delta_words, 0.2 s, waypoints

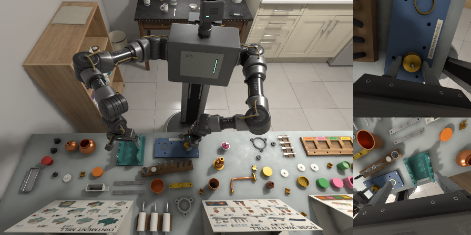R -240 833 387, 0 100 0, -99 0 11, 110. L 80 1049 482, -25 97 0, -1 0 100, 53. Base. Camera 1090, 1 84 54, 100 -1 0

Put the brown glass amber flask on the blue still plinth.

R right 6 down 9 near 5 ccw 5 close 11 L right 2 up 33 near 1 tipleft 1 B500500501
